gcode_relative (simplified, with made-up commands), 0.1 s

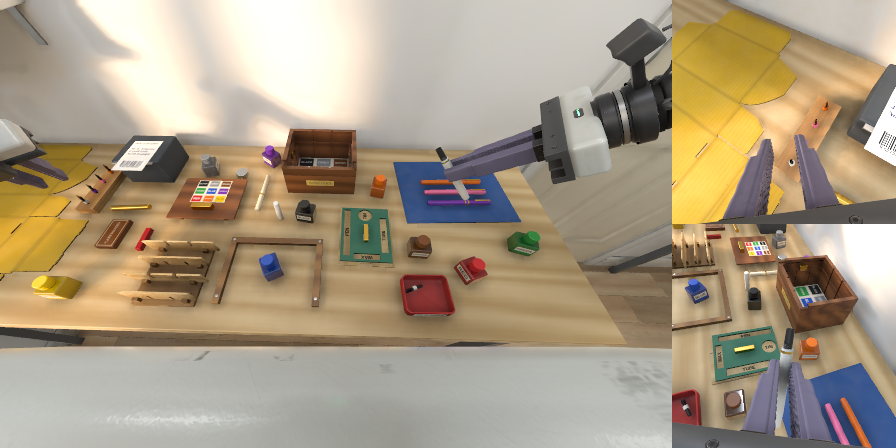R 440 -208 182, 30 64 -71, 91 -42 0, 12. L 497 625 106, 44 37 -82, 64 -77 0, 26. Base. Head 0 56. Camera 141 0 454, 56 0 -83, 0 -100 0

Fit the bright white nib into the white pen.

T1 G91 G1 X0.0 Y0.0 Z0.0 A0.0 B0.0 C0.0 S0.2
T2 G91 G1 X0.1 Y0.3 Z-3.1
